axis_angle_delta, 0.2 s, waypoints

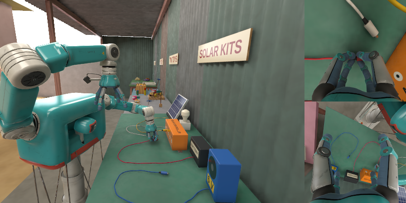R 333 -81 381, 0 0 -100, 0 100 0, 126, tips 0 -73 123, 72 0 123, 0 72 123, -72 0 123. L 398 354 25, 14 10 -99, 17 98 12, 11, tips 0 13 122, 8 0 122, 0 -11 123, -17 0 123. Base. Camera 705 -660 545, -29 93 -22, 95 30 2

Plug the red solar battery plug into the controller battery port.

right position: 0.0 0.0 0.0; rotation: 0.16 -0.99 -0.01 0.1
left position: -0.2 1.5 2.7; rotation: 0.00 0.02 -1.00 2.0; gripper: 0.0; thumb: 0.0 -2.2 -1.5; index: -3.1 0.0 -2.6; middle: 0.0 3.3 -2.6; ring: 3.3 0.0 -2.4
base: 0.0 0.0 0.0
